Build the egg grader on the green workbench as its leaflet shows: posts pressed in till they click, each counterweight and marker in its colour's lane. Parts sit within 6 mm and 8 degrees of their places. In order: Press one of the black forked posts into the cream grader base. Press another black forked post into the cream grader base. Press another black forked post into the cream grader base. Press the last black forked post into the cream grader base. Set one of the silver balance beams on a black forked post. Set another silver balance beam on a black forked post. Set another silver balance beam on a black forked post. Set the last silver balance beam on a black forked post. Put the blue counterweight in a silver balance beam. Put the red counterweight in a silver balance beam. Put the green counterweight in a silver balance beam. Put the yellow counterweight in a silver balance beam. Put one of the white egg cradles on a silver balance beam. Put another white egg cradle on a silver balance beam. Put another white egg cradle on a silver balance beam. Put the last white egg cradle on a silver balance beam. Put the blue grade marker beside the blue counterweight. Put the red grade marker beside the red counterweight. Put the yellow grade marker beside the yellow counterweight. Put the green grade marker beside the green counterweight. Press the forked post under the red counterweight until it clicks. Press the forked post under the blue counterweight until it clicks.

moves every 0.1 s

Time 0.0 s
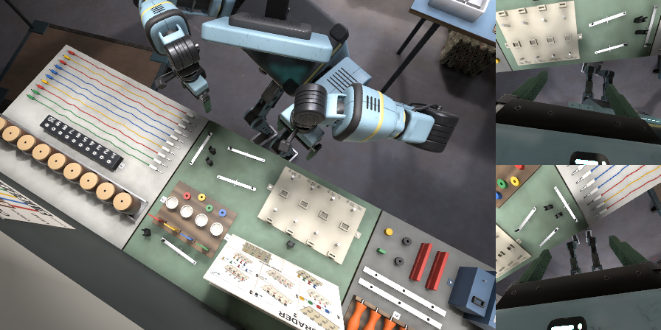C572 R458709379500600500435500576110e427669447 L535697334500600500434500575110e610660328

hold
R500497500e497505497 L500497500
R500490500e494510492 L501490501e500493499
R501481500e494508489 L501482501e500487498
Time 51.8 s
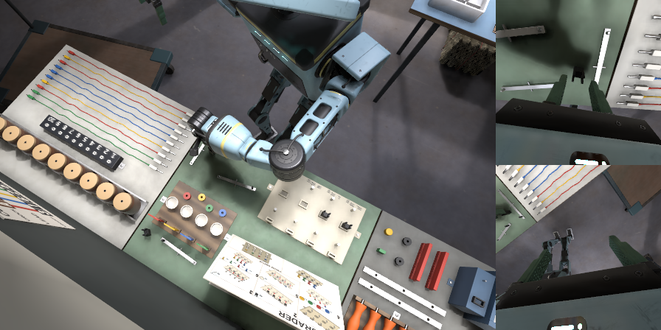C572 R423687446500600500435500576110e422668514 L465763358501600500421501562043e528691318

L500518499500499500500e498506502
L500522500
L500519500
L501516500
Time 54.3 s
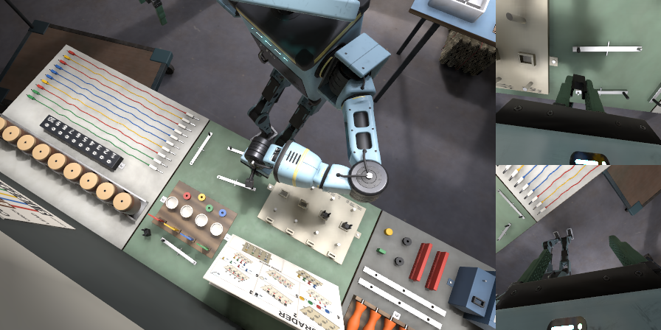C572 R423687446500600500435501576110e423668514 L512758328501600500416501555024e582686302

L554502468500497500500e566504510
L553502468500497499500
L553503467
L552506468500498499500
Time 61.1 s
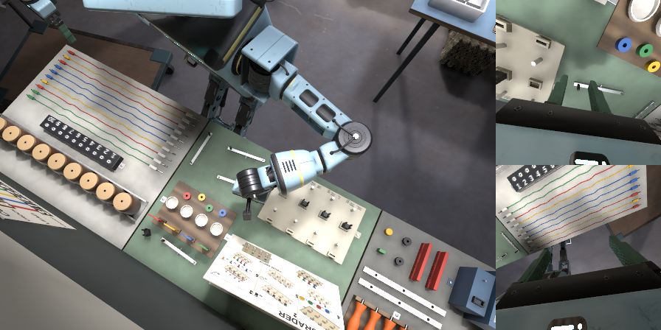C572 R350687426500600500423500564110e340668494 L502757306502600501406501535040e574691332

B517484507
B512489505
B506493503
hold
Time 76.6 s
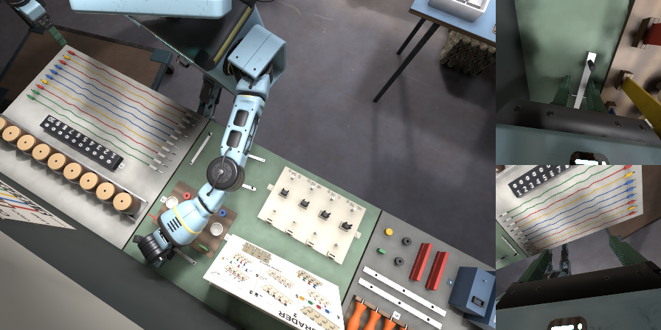C572 R344687424500600500422500563110e332668491 L430779262500600500556500583029e485705312

hold
hold
hold
L500498500
L501486501
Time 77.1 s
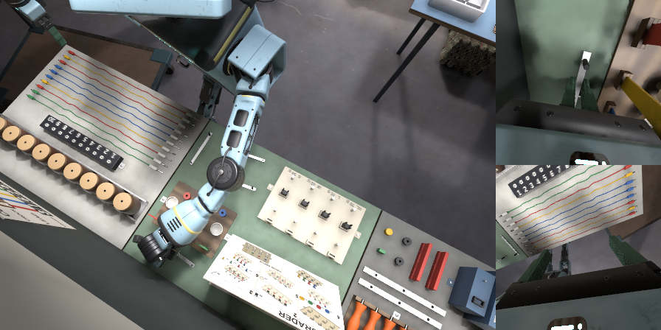C572 R344687424500600500422500563110e332668491 L430778262500600500556499583011e485705312

L501471501
L505455502500498500500
L509446506500496500500
L516443509500493500500e532469492
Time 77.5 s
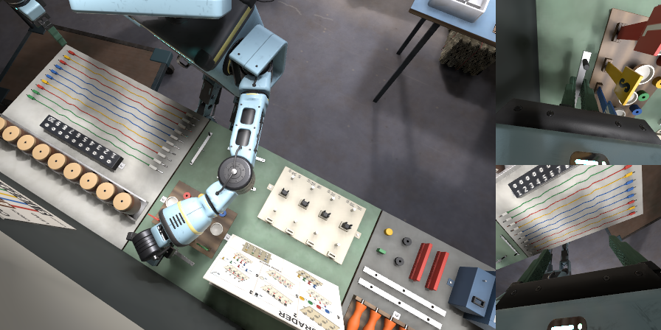C572 R344687424500600500422500563110e332668491 L432761263500600499553500585011e493696309

L522447513501491500500e536471495
L530455517501489500500e542477497
L536463521501486500500e548483500
L543472524501484500500e554487504
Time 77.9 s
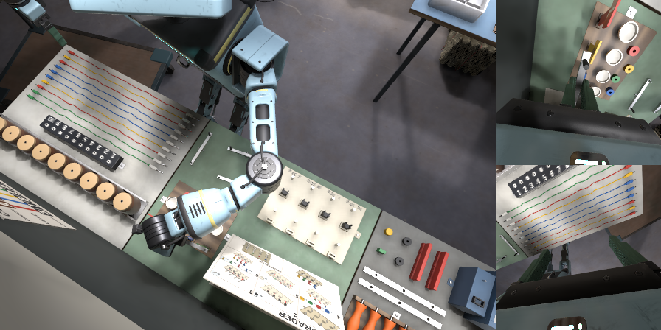C572 R344687424501600500422501563110e332668491 L444742270500600499538501592011e512686308

L549477527501482500500
L553486529501482500500
L554493530501482500500
L556497529502481499500
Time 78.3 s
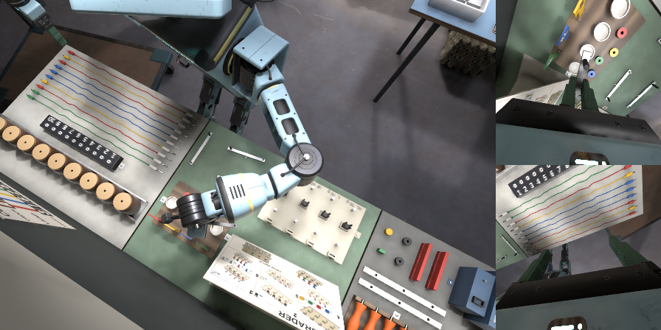C572 R344687424500600500422501563110e332668491 L466735282500600499513501599011e537684313

L557499527502481499500
L558500524501481500500
L559500520501482500500
L562500515501482499500
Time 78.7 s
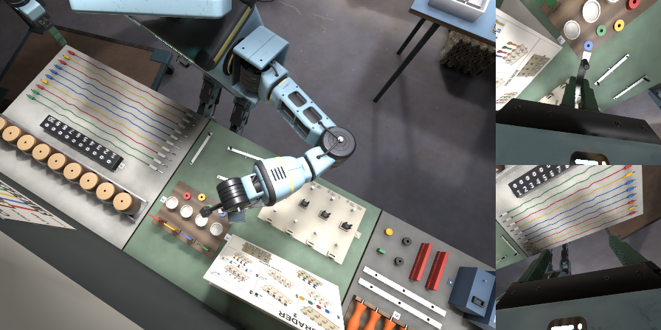C572 R344687424500600500422501563110e332668491 L494734293500600500482500598011e560687326

L563501511501481499500
L563501506500481500500
L563500502500482500500e532510540
L562500497500482499500e524511535
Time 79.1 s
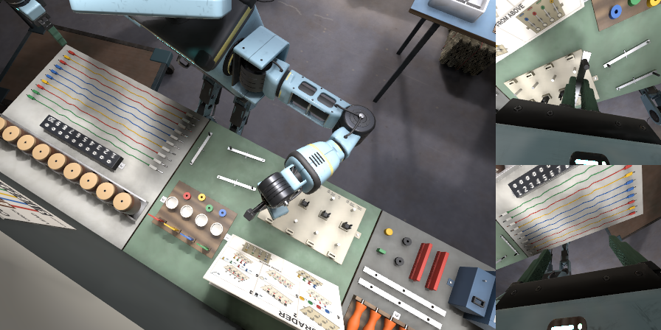C572 R344687424500600500422501563110e332668491 L518735295500600500458500591011e577691344

L562500492501481499500e518510530
L562500487500482500500
L561501485500482499500
L560502483500482499500
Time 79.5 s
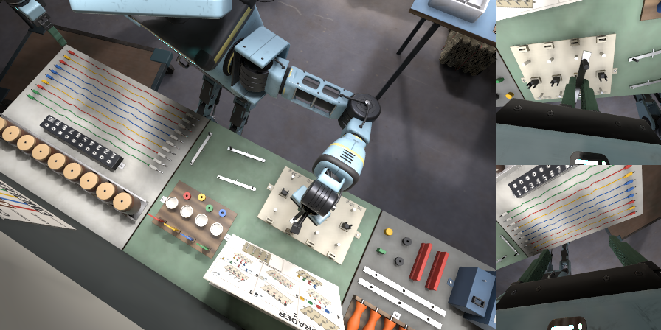C572 R344687424500600500422500563110e332668491 L548735289500600501432499574011e583693356

L559503480500482499500e503502507
L558508479500483499500e500501500
L556513480500486499500e499499498
L552521482499489499500e498500495
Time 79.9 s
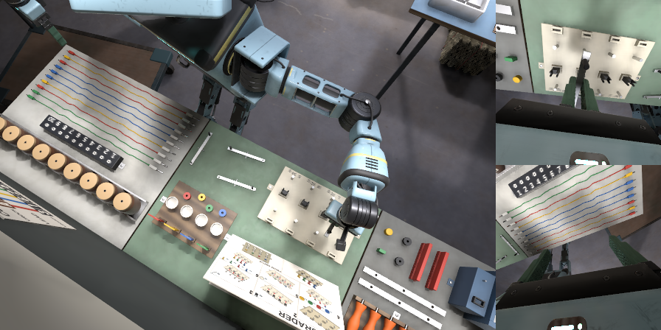C572 R344687424500600500422501563110e332668491 L573739281500600501417499556011e583693357

L546528484499492499500e496501491
L535536487499495499500
L523539491499497499500
L512535494
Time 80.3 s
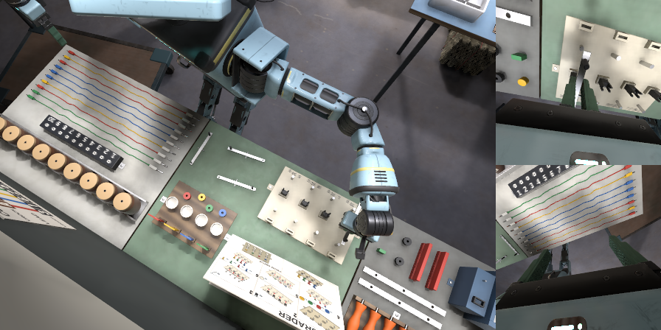C572 R344687424500600500422500563110e332668491 L587755277500600501413500549011e582694353

L504527497
L500514499
hold
L499500500
hold
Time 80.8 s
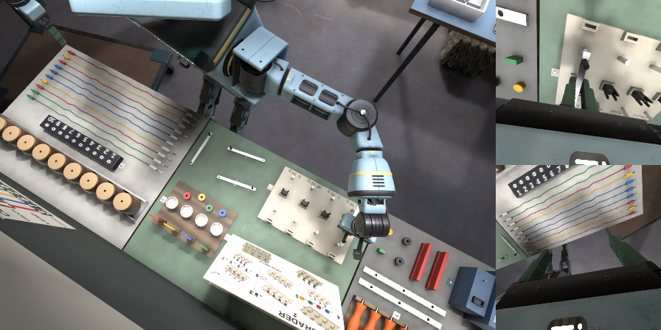C572 R344687424500600500422500563110e332668491 L587760276500600501413500549011e581694352

hold
L499502499501500500500
L498503499
L498504499
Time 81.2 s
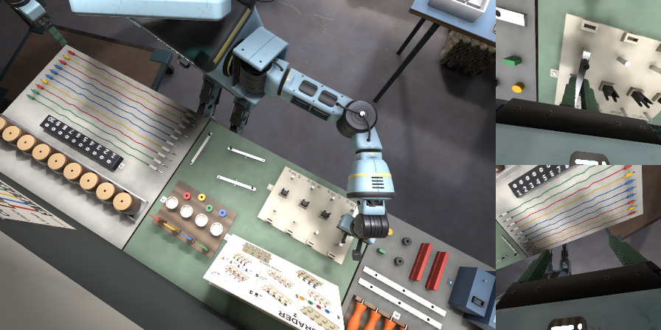C572 R344687424500600500422500563110e332668491 L586761276500600502413500549011e581694351

L499504499500500501500
L500506500
L500508500
L500508500
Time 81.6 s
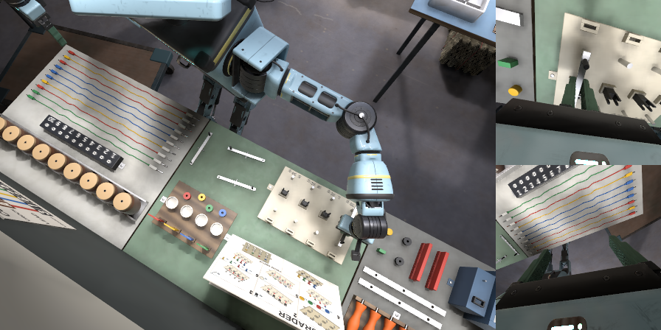C572 R344687424500600500422500563110e332668491 L586764276499600502413499549011e580694351

L500507500
L501506500
L500503500
hold
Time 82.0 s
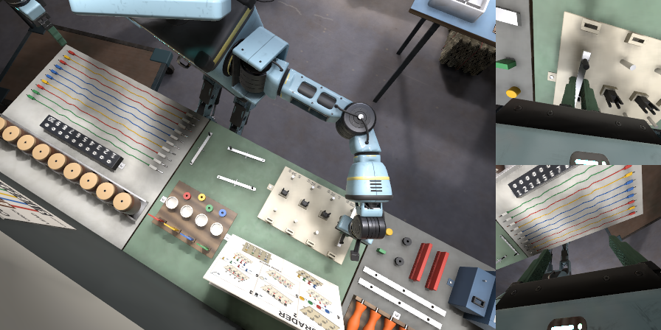C572 R344687424500600500422500563110e332668491 L586766276500600502413499549011e580694350

L500502500
hold
hold
L500502500500500500517
hold
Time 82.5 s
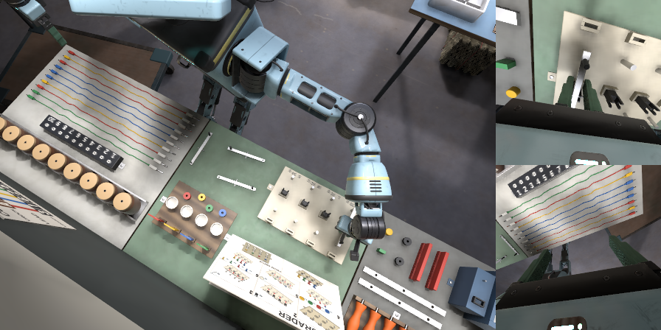C572 R344687424500600500422500563110e332668491 L586766276500600502413499549019e580694350

hold
hold
L500494500
L500486500
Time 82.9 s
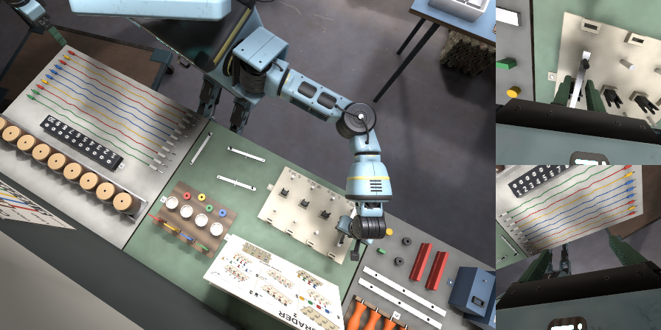C572 R344687424500600500422500563110e332668491 L586765276500600502413499549028e580694350

L500478500
L500472500
L500472500e502500503
L500478500e501502502
